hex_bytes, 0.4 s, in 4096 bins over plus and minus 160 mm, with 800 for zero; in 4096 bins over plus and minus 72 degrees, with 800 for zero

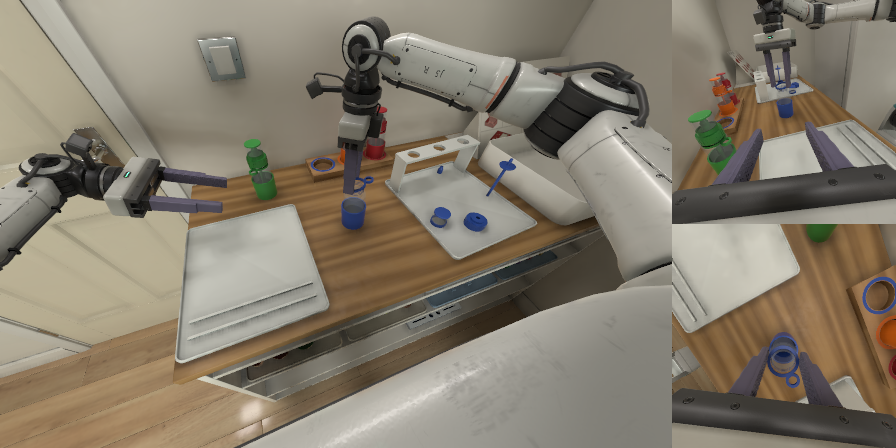R 38 335 433, -3 100 1, 27 0 96, 52. L -256 324 372, 93 32 19, 20 0 -98, 72. Base. Head -20 49. Camera 1341, 0 75 66, 100 0 0

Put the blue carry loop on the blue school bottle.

7DD8008548068DF8009D98008008008008008006F3800800800800800
